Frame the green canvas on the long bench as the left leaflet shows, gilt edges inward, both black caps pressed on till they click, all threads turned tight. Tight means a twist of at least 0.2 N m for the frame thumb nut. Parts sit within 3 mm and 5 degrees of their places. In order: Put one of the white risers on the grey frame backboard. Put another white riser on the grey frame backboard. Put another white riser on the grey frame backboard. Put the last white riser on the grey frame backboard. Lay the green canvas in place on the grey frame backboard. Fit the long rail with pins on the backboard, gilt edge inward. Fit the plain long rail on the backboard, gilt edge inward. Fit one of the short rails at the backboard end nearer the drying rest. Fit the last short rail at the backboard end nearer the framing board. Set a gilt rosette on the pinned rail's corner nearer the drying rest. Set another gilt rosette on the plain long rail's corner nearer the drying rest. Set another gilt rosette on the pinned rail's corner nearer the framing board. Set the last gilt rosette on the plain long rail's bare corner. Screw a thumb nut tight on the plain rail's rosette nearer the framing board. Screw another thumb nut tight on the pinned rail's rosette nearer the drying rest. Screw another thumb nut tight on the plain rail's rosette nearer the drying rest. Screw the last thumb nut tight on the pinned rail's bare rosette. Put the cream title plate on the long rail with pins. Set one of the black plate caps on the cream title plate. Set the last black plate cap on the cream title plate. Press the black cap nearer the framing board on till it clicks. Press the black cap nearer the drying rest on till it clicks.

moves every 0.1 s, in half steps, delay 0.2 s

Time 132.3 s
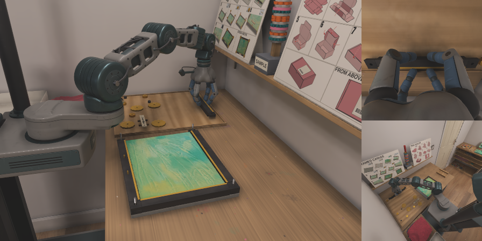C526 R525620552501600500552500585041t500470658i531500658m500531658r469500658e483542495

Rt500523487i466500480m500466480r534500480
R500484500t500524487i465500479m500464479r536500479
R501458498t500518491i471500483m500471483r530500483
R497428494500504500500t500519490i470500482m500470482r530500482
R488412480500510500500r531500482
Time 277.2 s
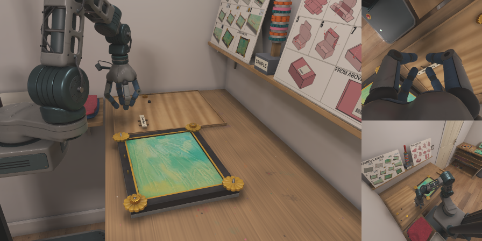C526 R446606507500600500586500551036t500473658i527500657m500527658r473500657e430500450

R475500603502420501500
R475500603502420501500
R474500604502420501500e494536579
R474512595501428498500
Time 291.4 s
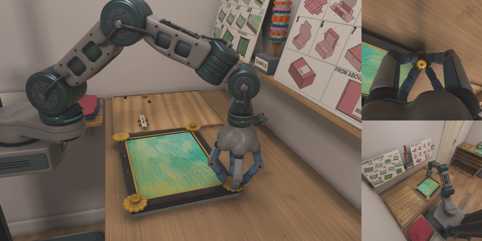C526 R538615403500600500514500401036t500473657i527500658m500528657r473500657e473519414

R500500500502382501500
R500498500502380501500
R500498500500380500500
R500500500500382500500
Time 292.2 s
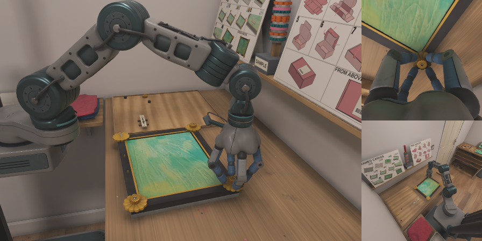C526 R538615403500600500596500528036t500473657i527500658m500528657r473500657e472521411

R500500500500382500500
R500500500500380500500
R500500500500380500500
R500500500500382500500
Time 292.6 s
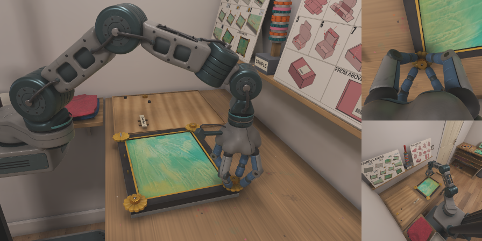C526 R538615403500600500542500591036t500473657i527500658m500528657r473500657e471522409

R500500500500382500500
R500500500500382500500
R500500500500382500500e495510493
R500500500500382500500
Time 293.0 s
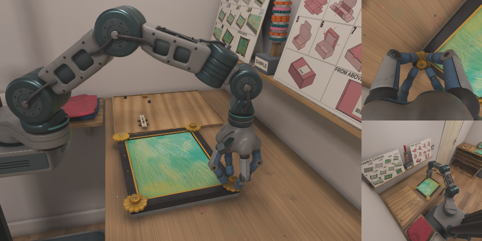C526 R538615403500600500459500591036t500473657i527500658m500528657r473500657e471524408

R500500500501380498500
R500500500501406498500
R500500500500452500500
hold
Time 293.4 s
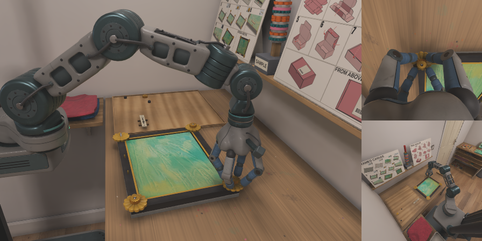C526 R538615403500600500406500534036t500473657i527500658m500528657r473500657e470525406

hold
hold
Rt500505500i495500500m500495500r505500500
R500500500500502500500
R500500500500504500500t500505500i495500500m500495500r505500500
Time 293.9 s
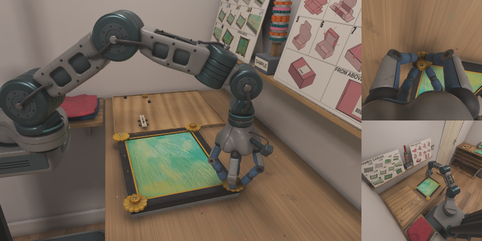C526 R538615403500600500404500528036t500473657i527500658m500528657r473500657e470525406

R500500500500512500500t500505500i495500500m500495500r505500500
R500500500500550500500t500505500i495500500m500495500r505500500
R500500500500592500500t500499500i495500500m500498500r500500499
R498500499500614500500t500505497i491500496m500491496r508500496e499494502
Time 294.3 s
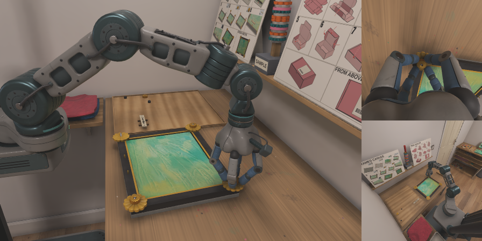C526 R538615403500600500405500532024t500479657i522500658m500522658r478500658e470525406

R500500500500620500500t500511494i483500491m500483491r517500491
R500500500500620500500t500516492i477500486m500476486r525500487
R500498500500618500500r524500487
R500498500500618500500t500514493
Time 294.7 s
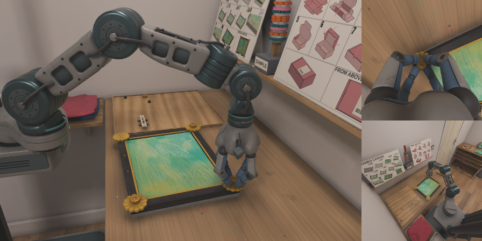C526 R538615403500600500462500592020t500481656i519500657m500520657r480500657e471524407

R500498500500620500500
R500498500500620500500e503498504
R500498500500618500500
R501498498500618500500
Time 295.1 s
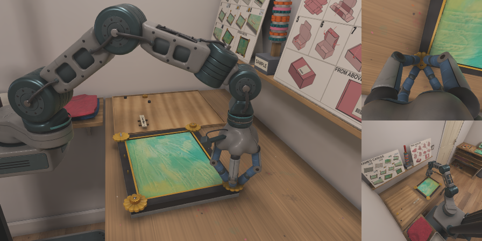C526 R538615403500600500545500589020t500481656i518500657m500520657r480500657e471522409

R501498498499620502500
R501498498500620500500
R501498498500620500500
R501498498500620500500
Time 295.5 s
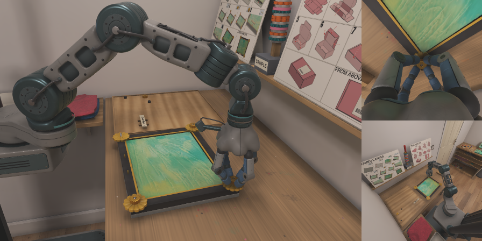C526 R538615403500600500594500535020t500481656i519500657m500520657r480500657e472521410

R501498498500618500500
R499498497500618500500
R499498497500620500500e501496503
R499498497500620500500
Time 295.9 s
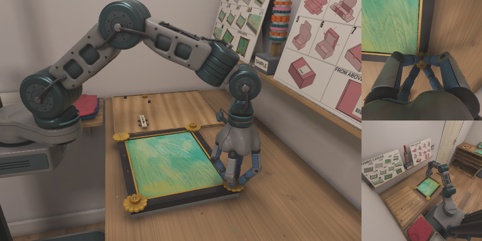C526 R538615403500600500588500452020t500481656i518500657m500520657r480500657e473520412

R499498497500618500500
R498498499500620500500
R498498499500620500500
R498498499499618502500
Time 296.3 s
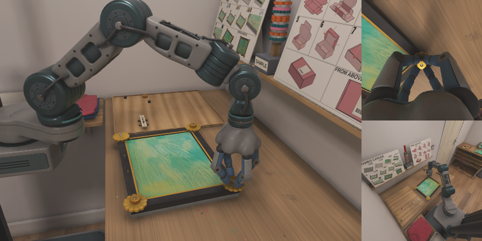C526 R538615403500600500521500402020t500481656i519500657m500520657r480500657e473520414

R498498499499618502500
R498498499500620500500
R498498499500620500500
R497498501500618500500
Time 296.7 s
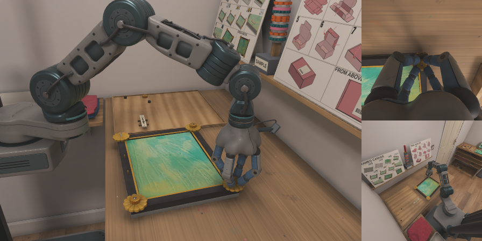C526 R538615403500600500440500420020t500481656i518500657m500520657r480500657e474519416

R497498501500610500500e499498506
R497498501500572500500t500513493m499477487
R497498501499528502500m499477487
Rm499477487
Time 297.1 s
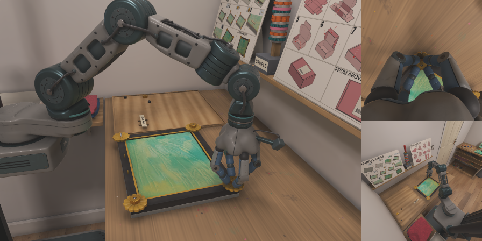C526 R538615403500600500400500498020t500481656i518500657m500520657r480500657e474519418

Rm498478487
Rm498477487
Rt500507497i489500494m499488494r512500494
Rt500501500i501500500m500500501r501500500
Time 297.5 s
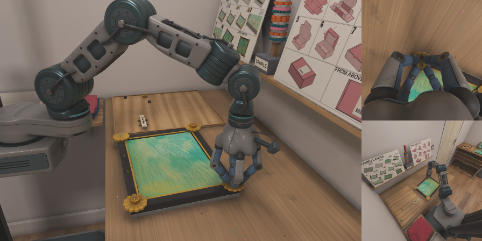C526 R538615403500600500400500504020t500480657i519500657m500520657r480500657e474519419

R499498502500498500500t500498500i502500500m500502500r498500500
R500498500500494500500t500496500i504500500m500504500r496500500
R500498500500468500500t500494500i507500500m500506500r494500500
R500498500500426500500t500494500
R500500500500394500500t500497500i504500500
R500500500500382500500r499500500
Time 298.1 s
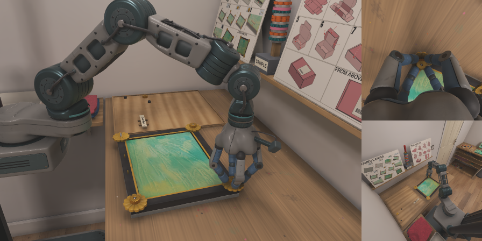C526 R538615403500600500400500495029t500476657i523500657m500524657r476500657e474519419

R499500502500382500500
R499500502500382500500
R500500500502380501500
R500500500502380501500
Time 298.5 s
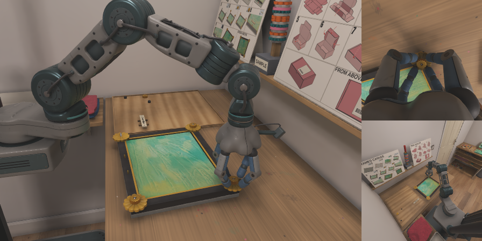C526 R538615403500600500442500419035t500473657i527500657m500527658r473500657e474519416

R500500500500382500500
R500498500500382500500e494502483
R500498500500382500500
R499500497502382501500
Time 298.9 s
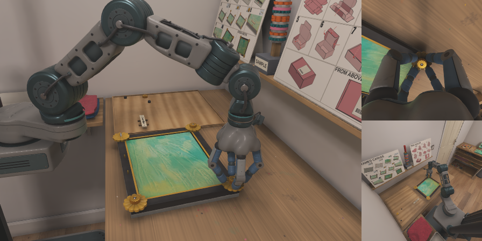C526 R538615403500600500524500403035t500473657i527500657m500527658r473500657e473519414

R500500500502382501500
R501500503500380500500
R500500500500382500500
R500500500500382500500
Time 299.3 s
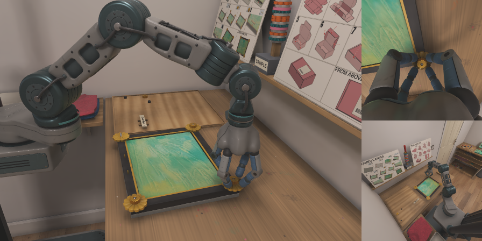C526 R538614403500600500584500445035t500473657i527500657m500527658r473500657e473520412

R500500500500382500500
R500500500500380500500
R500500500500380500500
R500500500500382500500e495510488
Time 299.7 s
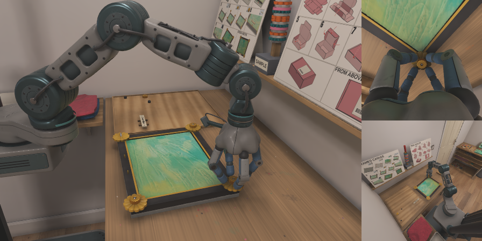C526 R538615403500600500593500538035t500473657i527500657m500527658r473500657e472521410

R500500500500382500500
R498500499500382500500
R500500500500382500500
R500500500500382500500
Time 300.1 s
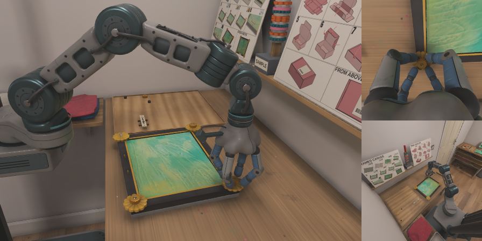C526 R538615403500600500542500591035t500473657i527500657m500527658r473500657e471523408

R500500500500380500500
R500500500500380500500
R499500502500382500500
R500500500500382500500e493512492
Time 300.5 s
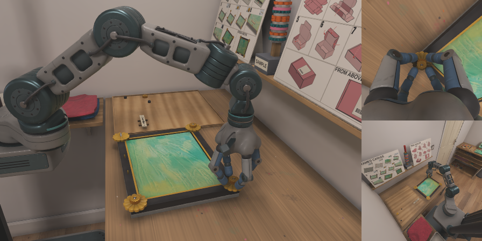C526 R538615403500600500459500591035t500473657i527500657m500527658r473500657e470524407

R500500500500406500500
R501500498500452500500
R500500500
R500500500
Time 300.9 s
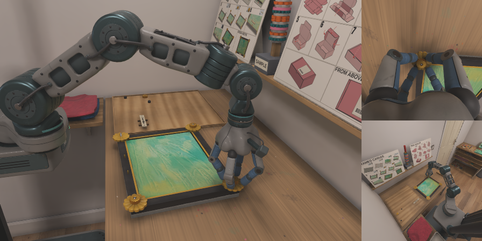C526 R538615403500600500405500530035t500473657i527500657m500527658r473500657e470526406

hold
Rt500504501i495500500m500494500r505500500
hold
R500500500500502500500t500504500i495500500m500494500r505500500
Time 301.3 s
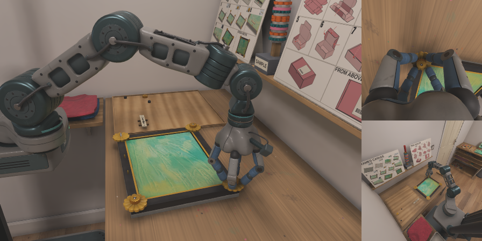C526 R538615403500600500404500529035t500473657i527500657m500527658r473500657e470526406

R500500500500504500500t500506500i495500500m500494500r505500500
R500500500500512500500t500506500i495500500m500497500r505500500
R500500500500550500500t500501500i495500500m500500499r501500500
R500502500500592500500t500504497i495500497m500492496r506500497
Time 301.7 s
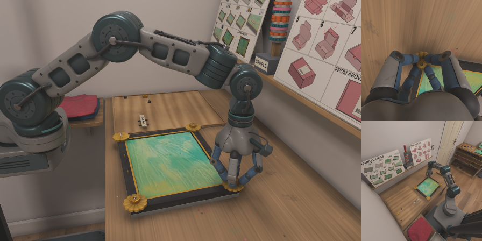C526 R538615403500600500405500531023t500479658i521500658m500521658r478500658e470526406

R500502500500614500500t500510494i486500492m500482491r516500492
R500500500500618500500t500515492i479500488m500475487r524500487
R500498500500620500500t500516492i478500487m500474486r524500486
R500498500500620500500m500475486
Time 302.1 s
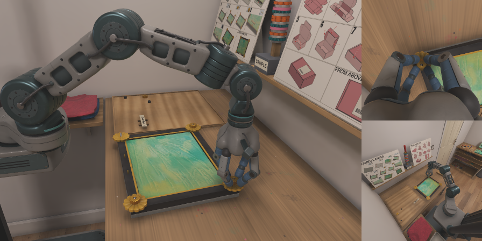C526 R538615403500600500443500582020t500480657i519500657m500520657r480500657e470524407

R500498500500620500500e503496504
R500498500499618502500r523500487
R500498500499618502500
R500498500500620500500
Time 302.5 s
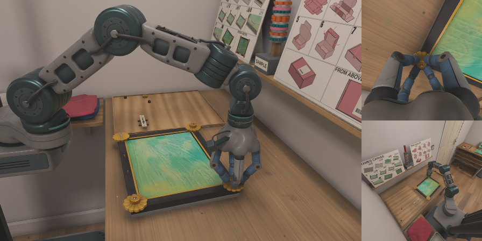C526 R538615403500600500525500597020t500481657i519500657m500519657r480500657e471523408

R500498500498620499500
R500498500500618500500
R501498498500618500500
R499498497500620500500
